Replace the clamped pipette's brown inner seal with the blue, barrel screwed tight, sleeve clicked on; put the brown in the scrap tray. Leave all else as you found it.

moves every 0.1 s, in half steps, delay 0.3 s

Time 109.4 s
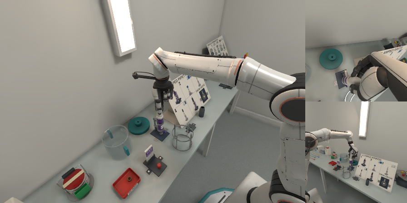C537 R499622393494594467513533593022t520545676i534587677m509589677r486560580l469559572e582554316

R504500492496614500500
R502500492494610502500
R502500492496610504500t507535487r500501499
R500500492496608504500
R498500494496592502500
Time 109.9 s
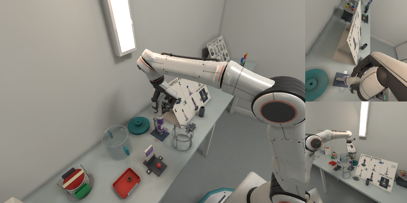C537 R499622392470594486583533545022t520545676i534587677m509589678r486560580l469559572e574559320

R498500496498570504500
R500500498498544504500
R502498500498518504500
hold
hold
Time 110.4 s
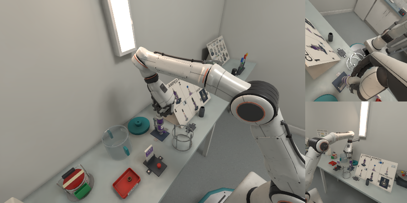C537 R499622392472594518582533454022t521545676i534587677m509589677r486561579l469559572e567565328

R502498500502496504500t503523492i498490497m499488495
R502498500502494504500t501506498i499498499m500497499
R502498500502490502500t500499500i500501500m500501500
R502498502502486502500t500499500i500501500m500502500
R504498502500470502500t500499500i500501500m500503500
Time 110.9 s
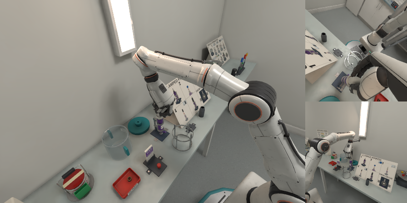C537 R499622392472594518579533448022t522545676i534587677m509589677r486561579l469559572e566565329

R504498504500452502500t500498500i500502500m500503500
R504498504500430502500t500495500i500505500m500504500r500499502l500499502
R504496506502410500500t499495500i500506500r500495505l501496504
R502496506502398500500i500503500r500497508l500499506
R500498506500392500500t500499500r500499505l501499504
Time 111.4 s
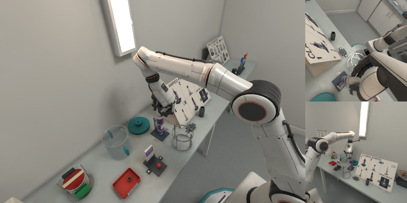C537 R499623392468594511588534468028t522542676i534591678m509592677r486561579l469559572e568564327

R498498508500390500500r500500503
R498496506502392502500r500500503l501500502
R496496504502392502500l500500502
R496496502502392502500r500500503l500500502
R496496502502396504500r500500503l500500502
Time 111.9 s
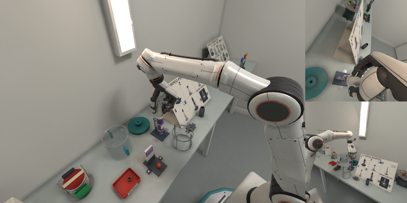C537 R498623393473594478577535554036t521537676i534595678m509595677r486557587l469557578e575558321

R496496502502398504500r500500503l501500502
R494496500502404504500r500500503l501500502
R494496498502408504500l501500502
R496496496502412504500l500499502
R496498494500410504500
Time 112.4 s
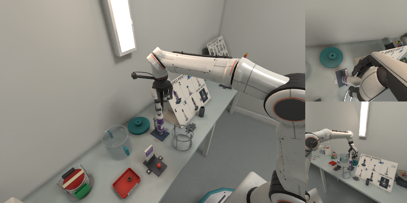C537 R498623393503593464495536593036t521537676i534595678m509595677r486557592l469556582e581555317

R498498496500412504500
R498498494500414502500
R500496492500416502500l501500500
R500498492498416502500
R502498494498414502500
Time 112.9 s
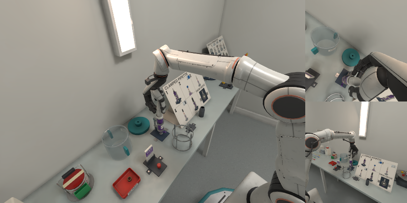C537 R498623393528594479425535557036t521537676i534595678m509595677r486557594l469555584e582556319

R502498492498414500500
R504498492498414500500
R504498492496414500500
R506498492496416500500
R506500492498414498500
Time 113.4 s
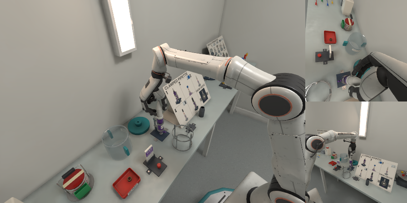C537 R498622393534594507408535485036t521537676i534595678m509595677r486557594l470556584e578559325

R506500494498418498500
R506498496496434498500
R506498498496456498500
R504498498498480498500
hold
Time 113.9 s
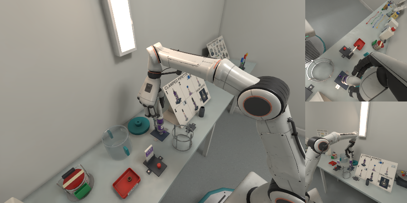C537 R498622392518594530448535422036t521537676i534595678m509595677r486557594l470556584e572563330

hold
hold
Rt500504500i500496500m500495500
Rt500510500i500491500m500491500
Rt501511498i499496499m500496499r500500498l500500499
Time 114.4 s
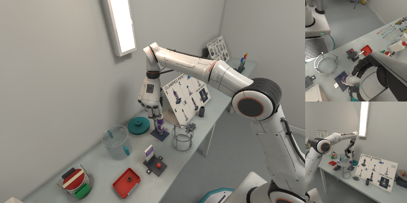C537 R498622392512594532466534413036t521537676i534595678m509595677r486557594l470556584e570565331

Rt500498500i499500500m500499500r499500500l500500501
Rt501512497i499494499m500493498r500500499l500500499
R502498498t503532489i498483495m499484494r500501496l500501497
Rt506549478i497475491m499476488r500500496l501501496
Rt506550476i496477491m499475487r500500496l501501496
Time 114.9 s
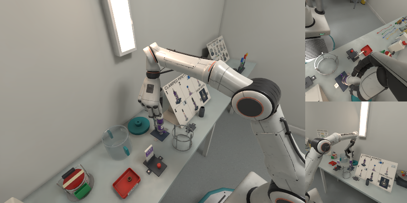C537 R498622392512594532465534413026t521542676i533590677m509589677r486557593l470556584e570565331

R502498500502514498500t506551476i496477491m499474487r500500496l501501497
R500498500502536498500t506550477r500501496l501501497
R500498500502556498500t506547479i496479492m498475488r500501496l500501497
R500498502504574498500t506543481i496482493m498477489r500501496l500501497
R498498502504584498500t506539484i497484494m499479490r500501496l500501497
